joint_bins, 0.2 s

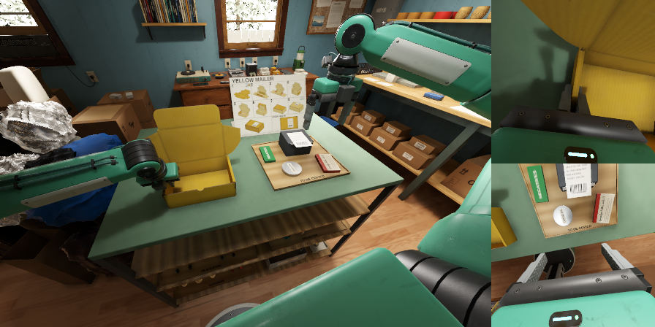R joints 137 69 -114 108 112 -105 45, 478 -409 255, 0 0 -100, -10 -99 0, 110. L joints 90 35 -93 112 65 -80 74, 600 94 42, 42 -4 -91, -11 -99 0, 9. Torso joints 530. Base. Head -20 41. Camera 134 -30 489, 70 -26 -66, -34 -94 0

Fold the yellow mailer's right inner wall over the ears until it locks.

127 130 127 128 126 128 128 255 128 128 128 128 128 128 128 10 128 128 128 128 128 128
